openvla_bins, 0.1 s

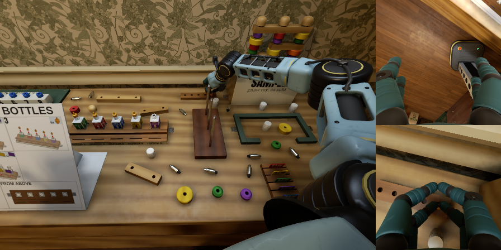R 110 -176 799, -16 14 98, 96 -20 19, 0, tips 19 -8 131, 19 7 130, -19 9 131, -19 -8 131. L -487 220 174, 0 67 74, 86 -37 34, 112, tips 19 66 131, 19 -66 131, -19 -66 131, -19 66 131. Base. Head -30 48. Camera 519, 0 -67 -74

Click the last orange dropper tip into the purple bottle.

128 128 128 128 128 128 32 128 127 129 128 129 129 128 129 129 128 126 129 128 128 128 128 128 128 255 128 128 128 128 128 128 128 128 128 128 128 128 128 128 128 128 128
